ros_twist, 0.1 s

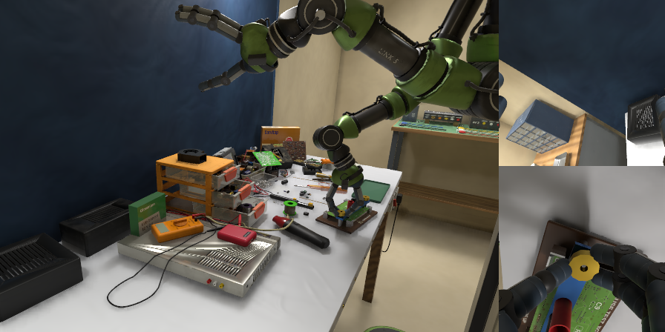R 340 20 59, 2 -1 -100, 98 22 1, 14, tips 0 -16 144, 12 16 146, -12 14 145. L 562 444 495, 93 35 -9, 12 -54 -83, 126, tips 0 75 145, 12 -74 147, -12 -74 147. Base. Camera 170 945 475, 45 -84 -30, -87 -49 3

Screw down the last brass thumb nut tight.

right_twist: {linear: {x: 0.000, y: 0.006, z: -0.005}, angular: {x: -0.01, y: 0.00, z: -2.06}}
right_gripper: {position: 0.000}
right_thumb: {thumb_x: 0.000, thumb_y: 0.000, thumb_z: 0.000}
right_index: {index_x: 0.000, index_y: 0.000, index_z: 0.000}
right_middle: {middle_x: 0.000, middle_y: 0.000, middle_z: 0.000}
left_twist: {linear: {x: 0.000, y: 0.000, z: 0.000}, angular: {x: 0.00, y: 0.00, z: 0.00}}
left_gripper: {position: 0.126}
left_thumb: {thumb_x: 0.000, thumb_y: 0.000, thumb_z: 0.000}
left_index: {index_x: 0.000, index_y: 0.000, index_z: 0.000}
left_middle: {middle_x: 0.000, middle_y: 0.000, middle_z: 0.000}
cmd_vel: {linear: {x: 0.000, y: 0.000}, angular: {z: 0.00}}
